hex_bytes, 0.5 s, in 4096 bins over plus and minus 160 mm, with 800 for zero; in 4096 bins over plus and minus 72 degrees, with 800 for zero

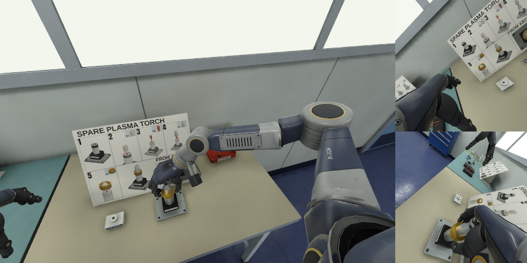R -103 508 300, 0 100 0, -99 0 -16, 46, tips 15 16 125, 24 77 126, 7 77 125, -10 40 66, -21 40 59. L -414 402 156, 0 100 0, 27 0 -96, 96, tips 15 12 123, 21 -106 124, 4 -106 125, -13 -107 122, -28 -104 102. Base. Camera 615, 0 63 78, 100 0 0

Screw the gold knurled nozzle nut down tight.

7FE80A8027FA7FD2738568008008008008008008008008008008008008087F2806800800800800800800000800800800800800800800800800800800800800800800800800800
